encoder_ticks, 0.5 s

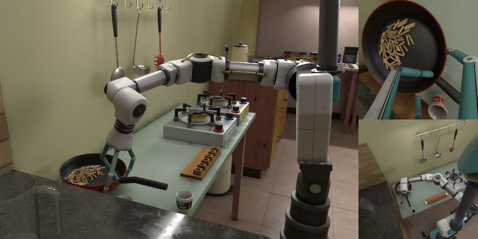R joints 101 -7 -101 60 -102 76 75, 657 198 834, 36 -3 -93, -93 8 -36, 101, tips 0 37 172, 58 33 199, -59 32 200. Torso joints 265. Camera 142 1017 1357, 29 -90 -31, -95 -31 1
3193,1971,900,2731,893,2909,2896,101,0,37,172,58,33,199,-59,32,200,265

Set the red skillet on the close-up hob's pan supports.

3231,2029,913,2815,908,2940,2929,86,0,49,161,48,19,200,-49,20,201,265
